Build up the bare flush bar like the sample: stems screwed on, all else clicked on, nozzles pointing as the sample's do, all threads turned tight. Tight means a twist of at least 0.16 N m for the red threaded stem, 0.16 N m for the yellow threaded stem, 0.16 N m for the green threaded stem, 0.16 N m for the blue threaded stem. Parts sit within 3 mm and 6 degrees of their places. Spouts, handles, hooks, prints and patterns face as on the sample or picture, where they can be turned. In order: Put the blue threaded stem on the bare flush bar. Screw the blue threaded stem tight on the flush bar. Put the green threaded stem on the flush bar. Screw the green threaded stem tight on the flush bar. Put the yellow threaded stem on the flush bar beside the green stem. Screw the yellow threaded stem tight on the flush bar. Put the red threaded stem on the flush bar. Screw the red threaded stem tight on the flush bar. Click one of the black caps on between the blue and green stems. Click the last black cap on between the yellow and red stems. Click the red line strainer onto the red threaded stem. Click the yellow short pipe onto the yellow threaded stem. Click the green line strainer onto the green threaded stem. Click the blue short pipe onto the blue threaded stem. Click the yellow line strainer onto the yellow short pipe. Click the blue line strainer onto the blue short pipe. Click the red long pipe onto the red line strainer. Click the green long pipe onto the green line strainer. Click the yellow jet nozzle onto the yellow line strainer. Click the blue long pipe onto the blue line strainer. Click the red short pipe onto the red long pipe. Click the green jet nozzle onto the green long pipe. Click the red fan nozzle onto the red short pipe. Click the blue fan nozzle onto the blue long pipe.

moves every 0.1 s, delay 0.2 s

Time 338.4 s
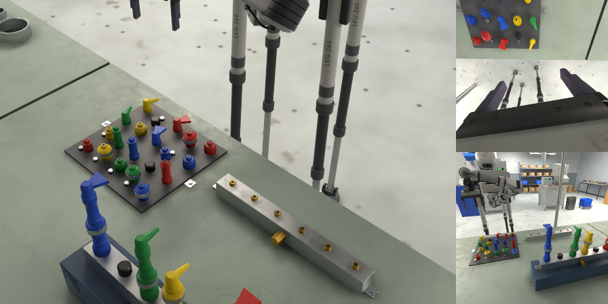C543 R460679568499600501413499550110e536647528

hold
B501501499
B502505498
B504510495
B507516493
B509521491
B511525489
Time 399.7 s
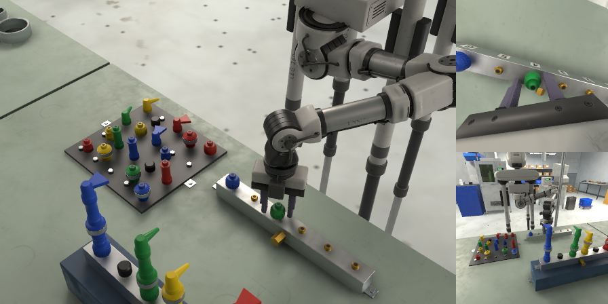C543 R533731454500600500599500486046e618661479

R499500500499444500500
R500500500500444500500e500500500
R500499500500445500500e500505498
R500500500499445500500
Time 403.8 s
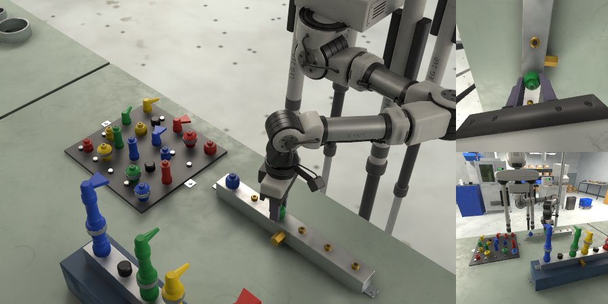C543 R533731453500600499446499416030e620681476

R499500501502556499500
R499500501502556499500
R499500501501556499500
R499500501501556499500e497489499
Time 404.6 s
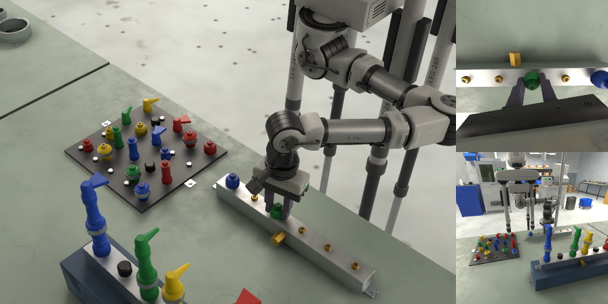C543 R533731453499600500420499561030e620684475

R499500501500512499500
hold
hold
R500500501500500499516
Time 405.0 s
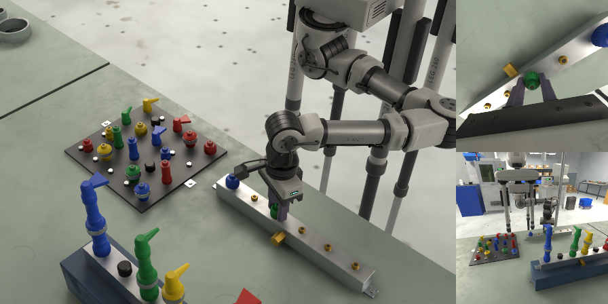C543 R533731453499600500459500591030e619686475

hold
hold
R499500500
hold
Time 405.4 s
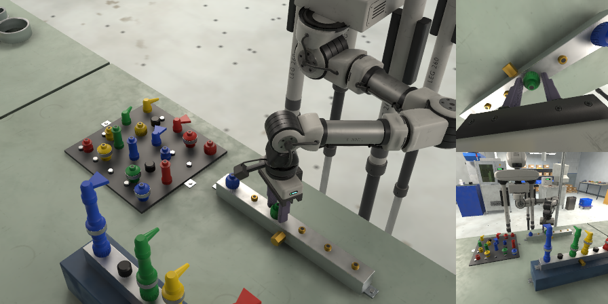C543 R533732454500600500459500591045e619686475

hold
R501500500500487500500
R501500500500466500500
R500500500499450500500
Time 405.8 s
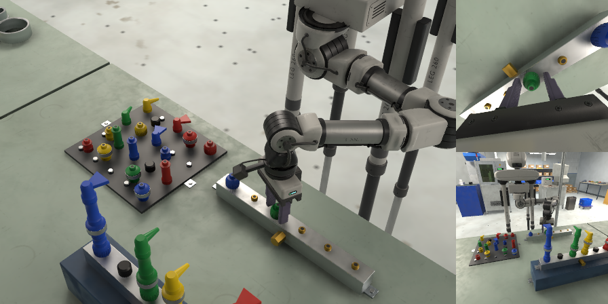C543 R533732453500600500457500590046e619685475

R500500500499445500500
R500500500499445500500
R500500500499444501500
R500500500500444501500
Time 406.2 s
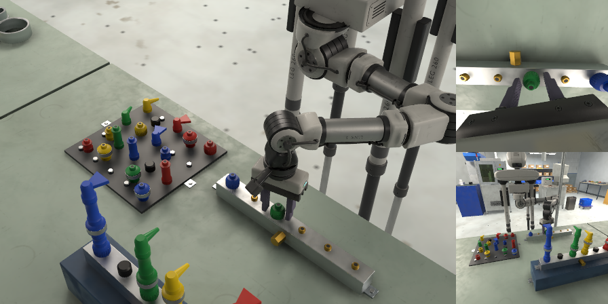C543 R533732453500600500413500549046e619682475

R500500500500444500500
R500500500500445500500
R500500500499445500500
R500500500499444500500
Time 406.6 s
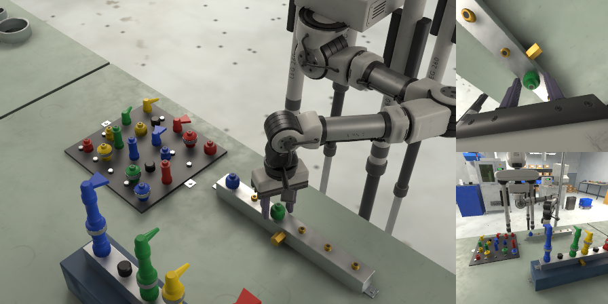C543 R533732453500600500409500459046e620679476

R500500500499444500500
R500500500499444500500
R500500500500445500500
R500500500500445501500
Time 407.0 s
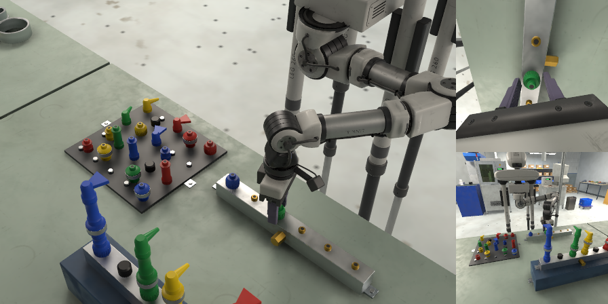C543 R533732453500600500458500409046e619674476

R500500500499444501500
R501499501499444500500
R501499501499445500500
R500500500499445500500
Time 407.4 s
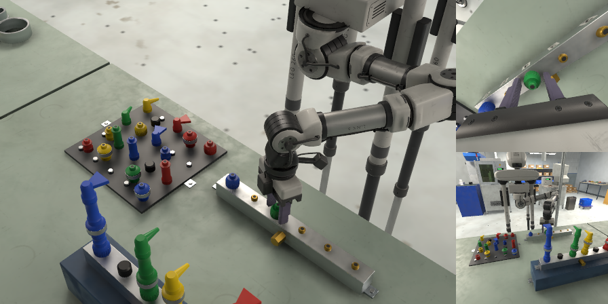C543 R533732454500600500548500412046e619669477

R500500500500444500500
R500500500500444500500
R500500500499444500500e498489503
R500500500499445500500e502503500
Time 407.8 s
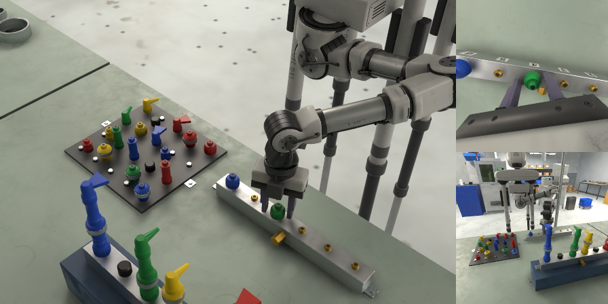C543 R533731454500600500597500476046e618662479

R500500500499445500500
R500500500499444500500e499495501
R500500500500444500500e501504499
R500500500500444501500e502504500
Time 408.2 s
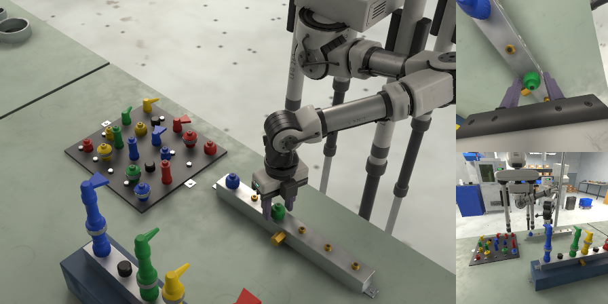C543 R533732454500600500584500555046e618660479

R500500500499445500500
R500500500499457500500
R500500500500479500500
hold
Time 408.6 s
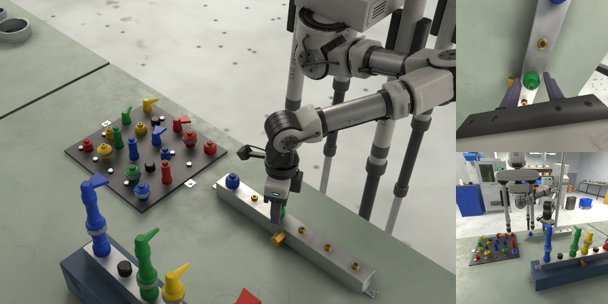C543 R533732454500600500526500596046e618659480

R500500500
R500500500500500500460
R500500500500500500460
R500500500500500500460
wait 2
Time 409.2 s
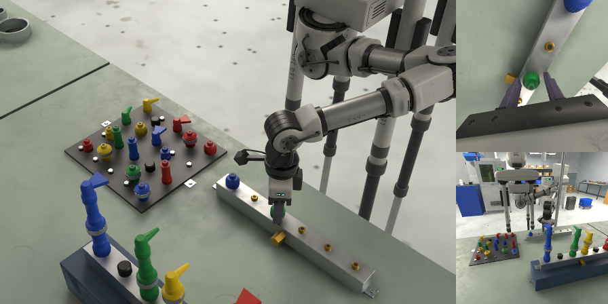C543 R533732454500600500508500600046e617657480

R500500500500500500464
hold
hold
hold
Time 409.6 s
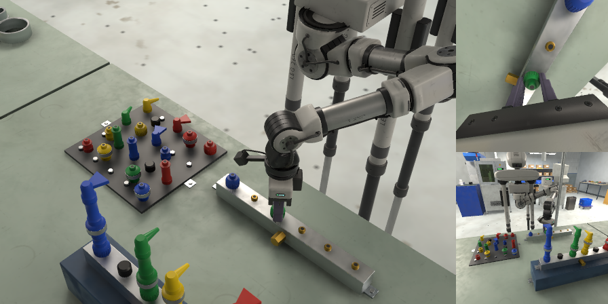C543 R533732453500600500508500600030e617657480

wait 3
R500500501500522500500
R500500501501544500500
R500500501501553500500e505518496
R500500501501553500500
R499500501501553500500
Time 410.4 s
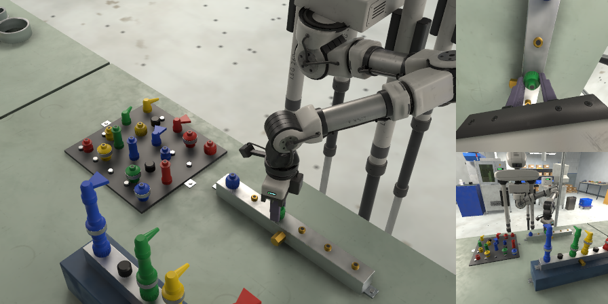C543 R533732453500600500538500593030e618659480

R499500501501553499500
R499500501501553499500e500516495
R500500501501553499500
R500500501501553499500
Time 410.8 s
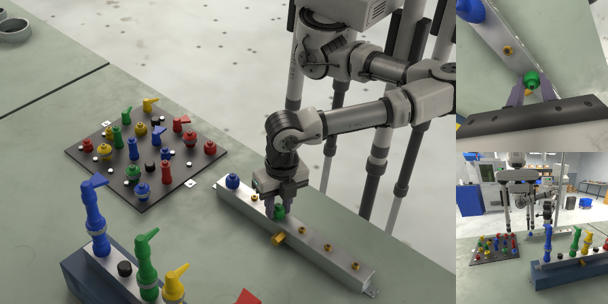C543 R533732453500600499592501539030e619666478

R500500501501553499500
R499500501501553499500
R499500501501554498500
R499500501501554498500
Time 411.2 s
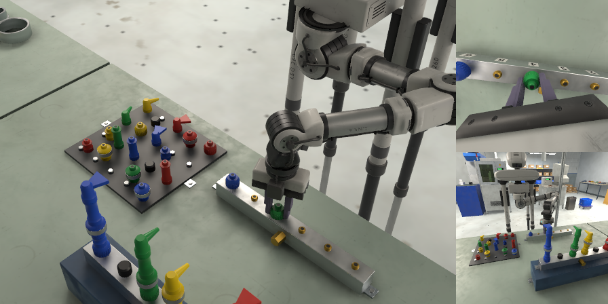C543 R533732453499600499588501453030e620672477

R499500501501553499500e498513496
R499500501501553499500
R499500501501553499500
R499500501501553500500
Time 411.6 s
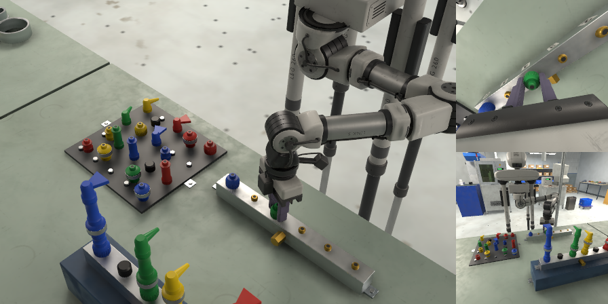C543 R533732453500600500529500404030e620677476

R499500501501550500500
R499500501501533500500
hold
R500500500500504500500
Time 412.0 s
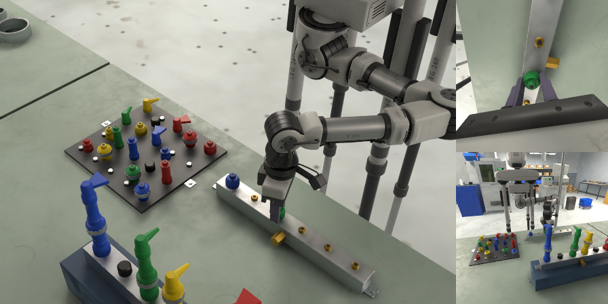C543 R533732453500600500460500408032e620680476

hold
R500500500500502500515
hold
hold
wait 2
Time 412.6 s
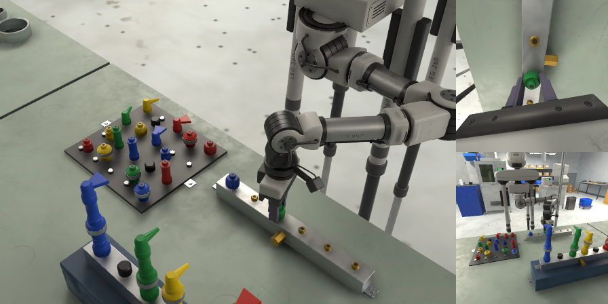C543 R533732453500600500455500410031e620681475

hold
R500498500
R500490500
R498482502
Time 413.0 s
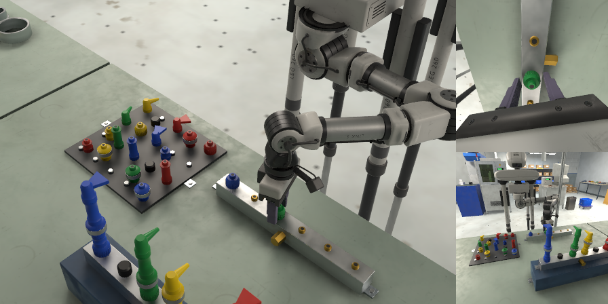C543 R533732453500600500454500411046e620681475

R490477509500498500500
R481477518500497500500
R471483527500496500500
R464490534500496500500
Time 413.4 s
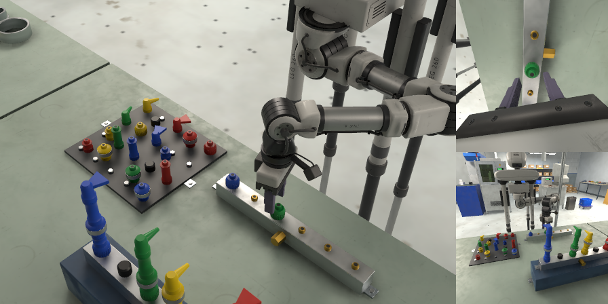C543 R530724456500600500456500410046e618677475

R461496537500496500500
R461499538500496500500
R461502538500495500500
R461503538500495500500
